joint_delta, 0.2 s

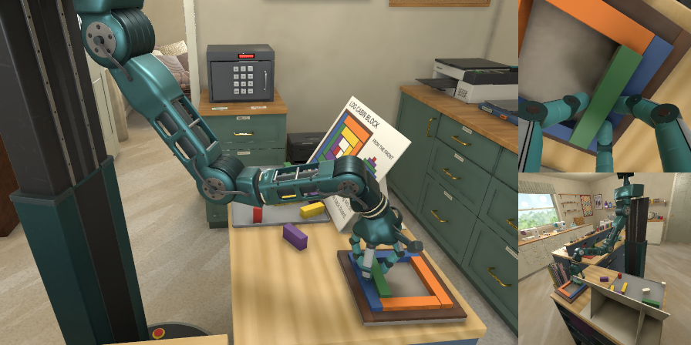R joints 5 29 78 12 -68 162, 610 -29 44, 2 0 -100, -98 -21 -2, 29, tips 0 -29 153, 16 9 151, -18 10 151. Torso joints 735. Base. Camera 476 -660 589, -16 87 -46, 98 18 0

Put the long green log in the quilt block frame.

R499500502499497502506t500499500i504502501m497502500
